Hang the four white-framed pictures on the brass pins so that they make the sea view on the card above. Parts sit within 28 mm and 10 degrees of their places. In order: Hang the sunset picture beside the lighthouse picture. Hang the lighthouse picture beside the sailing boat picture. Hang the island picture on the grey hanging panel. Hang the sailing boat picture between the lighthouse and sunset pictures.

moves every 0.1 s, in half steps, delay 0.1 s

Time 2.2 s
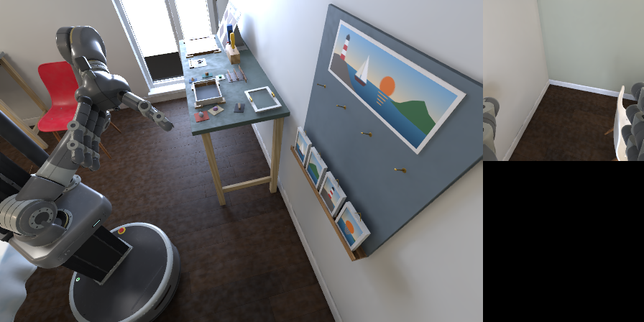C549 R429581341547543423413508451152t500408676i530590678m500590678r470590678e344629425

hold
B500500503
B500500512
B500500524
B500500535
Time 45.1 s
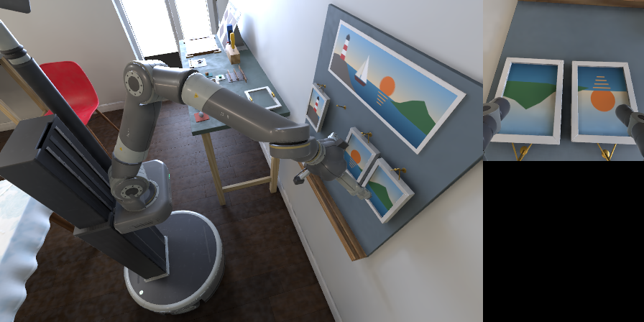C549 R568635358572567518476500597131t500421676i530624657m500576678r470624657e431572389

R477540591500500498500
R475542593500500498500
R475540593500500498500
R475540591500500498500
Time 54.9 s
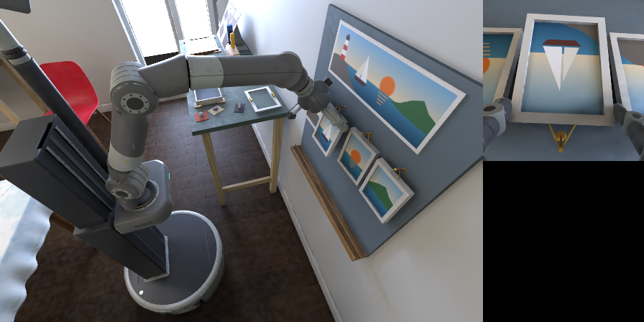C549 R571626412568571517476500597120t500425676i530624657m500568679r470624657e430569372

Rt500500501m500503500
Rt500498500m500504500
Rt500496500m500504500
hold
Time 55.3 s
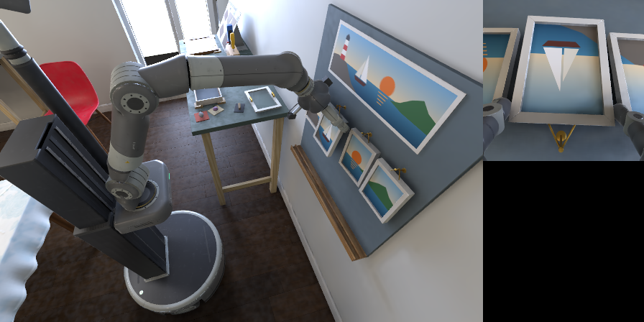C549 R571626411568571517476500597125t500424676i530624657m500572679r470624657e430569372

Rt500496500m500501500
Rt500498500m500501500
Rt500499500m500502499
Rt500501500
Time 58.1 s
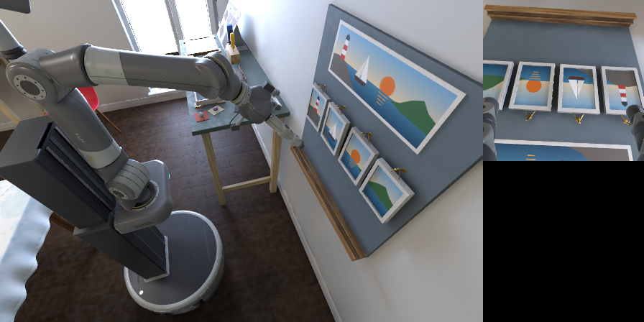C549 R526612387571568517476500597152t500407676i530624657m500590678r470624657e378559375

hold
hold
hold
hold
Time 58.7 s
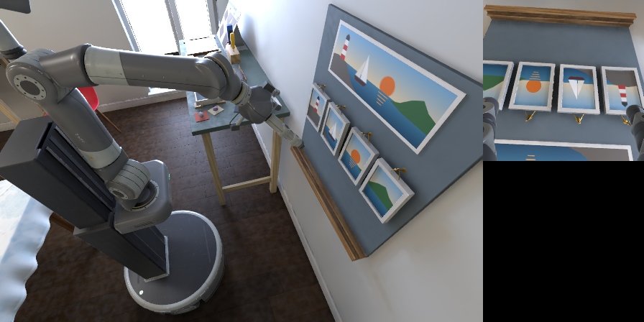C549 R526612387571568517476500597152t500407676i530624657m500590678r470624657e378559375

done
